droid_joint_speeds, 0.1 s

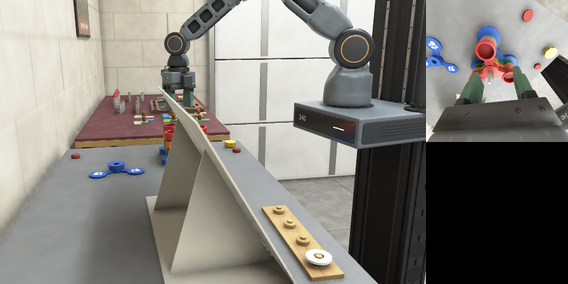R joints 28 42 87 1 51 39, 517 -242 168, 0 2 -100, -93 -37 -1, 58. Torso joints 594. Base. Camera 859 952 360, -34 -90 -25, -93 36 -1

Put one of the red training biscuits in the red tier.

[0.19, -0.35, 0.91, 0.18, -0.28, -0.85, 0.54, 0.000, 0.000, 0.000, 0.00]
